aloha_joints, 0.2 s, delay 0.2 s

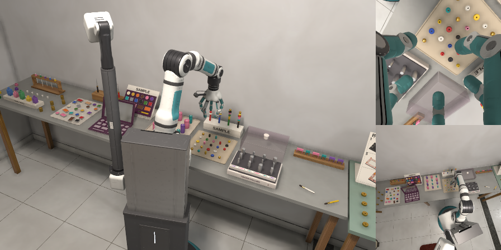R joints 22 7 112 1 61 7, 483 -170 318, 0 1 -100, 87 -50 0, 79, tips 0 -53 147, 43 -14 147, 26 36 147, -26 36 147, -42 -14 147. Torso joints 722. Base. Camera -1046 -259 1219, 83 12 -55, 17 -99 4
[0.389, 0.129, 1.954, 0.010, 1.059, 0.129, 0.50, 0.000, -0.053, 0.147, 0.043, -0.014, 0.147, 0.026, 0.036, 0.147, -0.026, 0.036, 0.147, -0.042, -0.014, 0.147, 0.722, 0.000, 0.000, 0.000]

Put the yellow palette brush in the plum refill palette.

[0.635, 0.236, 1.923, 0.000, 0.982, -0.438, 0.29, 0.000, -0.036, 0.147, 0.025, -0.008, 0.147, 0.015, 0.021, 0.147, -0.015, 0.021, 0.147, -0.027, -0.009, 0.147, 0.722, 0.000, 0.000, 0.000]
